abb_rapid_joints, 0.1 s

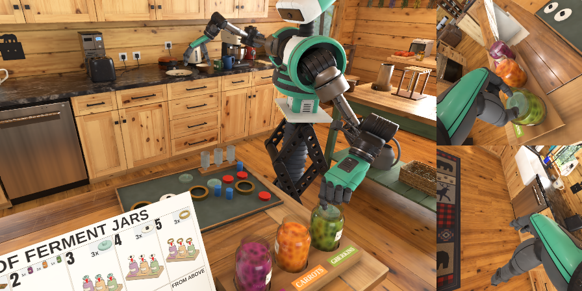R joints 93 64 -72 121 -110 89 -121, 433 -215 1273, -1 0 -100, 100 -7 0, 96, tips 15 -12 123, 21 106 124, 4 106 125, -13 107 122, -28 104 102. L joints -36 18 87 114 61 -88 -25, 60 639 1084, 0 0 -100, -86 -51 0, 12, tips 15 -27 124, 16 -65 126, 6 -45 63, -10 -42 57, -22 -41 52. Torso joints 420. Base. Camera 371 1212 1547, -3 -89 -46, -100 3 1
T_ROB_R: MoveAbsJ [93.1,64.1,-72.4,121.3,-110.0,88.9,-121.3], vmax, fine, tool0;
T_ROB_R: g_MoveTo 96.0;
T_ROB_R: Set_thumb [15.0,-12.1,123.1];
T_ROB_R: Set_index [21.1,105.7,124.2];
T_ROB_R: Set_middle [4.0,106.3,125.3];
T_ROB_R: Set_ring [-12.5,106.7,121.6];
T_ROB_R: Set_little [-28.1,104.4,102.2];
T_ROB_L: MoveAbsJ [-35.5,17.6,87.1,114.0,60.6,-88.4,-25.4], vmax, fine, tool0;
T_ROB_L: g_MoveTo 12.4;
T_ROB_L: Set_thumb [14.9,-27.4,124.3];
T_ROB_L: Set_index [15.8,-64.8,125.6];
T_ROB_L: Set_middle [6.2,-44.7,63.3];
T_ROB_L: Set_ring [-9.6,-42.5,56.7];
T_ROB_L: Set_little [-21.9,-41.2,51.5];
Set_torso [420.4];
Set_base [0.0,0.0,0.0];

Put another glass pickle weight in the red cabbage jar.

T_ROB_R: Set_thumb [14.9,-12.0,123.1];
T_ROB_L: MoveAbsJ [-36.1,19.3,88.4,114.4,61.9,-90.2,-24.4], vmax, fine, tool0;
T_ROB_L: g_MoveTo 17.8;
T_ROB_L: Set_thumb [14.9,-24.4,124.3];
T_ROB_L: Set_index [15.0,-69.7,125.6];
T_ROB_L: Set_middle [6.2,-43.7,70.3];
T_ROB_L: Set_ring [-9.6,-40.5,63.7];
T_ROB_L: Set_little [-20.9,-39.2,57.5];
Set_base [-0.1,-0.1,0.0];
